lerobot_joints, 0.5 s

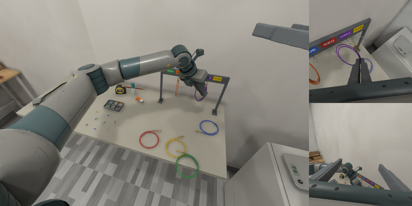R joints 58 31 -7 141 -118 84 35, 558 -138 554, 73 68 -7, 67 -74 -12, 128. L joints 79 22 -75 87 -104 63 36, 741 -36 204, 32 -50 -81, -50 -81 30, 4. Torso joints 774. Camera 136 25 655, 70 23 -68, 31 -95 0
{"right_j1.pos": 58.4, "right_j2.pos": 31.4, "right_j3.pos": -6.6, "right_j4.pos": 140.7, "right_j5.pos": -118.0, "right_j6.pos": 83.7, "right_j7.pos": 35.2, "right_grip.pos": 100, "left_j1.pos": 78.7, "left_j2.pos": 22.5, "left_j3.pos": -75.5, "left_j4.pos": 87.2, "left_j5.pos": -104.5, "left_j6.pos": 63.4, "left_j7.pos": 36.2, "left_grip.pos": 3, "t1.pos": 773.9}

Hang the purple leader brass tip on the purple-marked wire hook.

{"right_j1.pos": 58.3, "right_j2.pos": 31.4, "right_j3.pos": -6.6, "right_j4.pos": 140.7, "right_j5.pos": -118.0, "right_j6.pos": 83.7, "right_j7.pos": 35.1, "right_grip.pos": 100, "left_j1.pos": 81.1, "left_j2.pos": 19.2, "left_j3.pos": -74.3, "left_j4.pos": 74.9, "left_j5.pos": -90.4, "left_j6.pos": 72.1, "left_j7.pos": 15.7, "left_grip.pos": 5, "t1.pos": 773.9}
